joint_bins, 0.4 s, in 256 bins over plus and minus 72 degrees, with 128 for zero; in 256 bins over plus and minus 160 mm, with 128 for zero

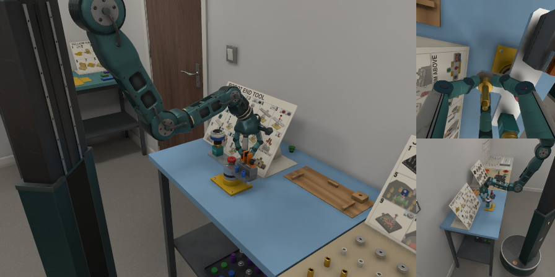R joints -42 16 87 -14 -66 -159, 434 294 958, 0 0 -100, -92 -39 0, 23, tips 0 -19 153, 16 9 153, -18 10 153. Torso joints 844. Base. Camera 436 -755 1529, -12 89 -44, 99 13 -2

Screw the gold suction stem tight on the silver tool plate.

119 136 114 92 104 194 9 128 133 126 122 124 125 135 124 125 128 128 128 128
